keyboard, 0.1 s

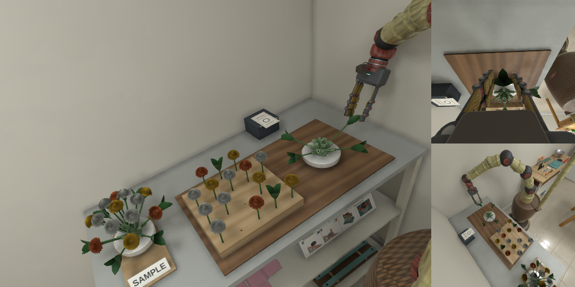R 420 633 903, -37 91 -20, 50 1 -87, 44. Base. Camera 761, -12 59 80, 98 20 0

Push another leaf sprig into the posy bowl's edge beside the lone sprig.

> a3 f1 s2 x15
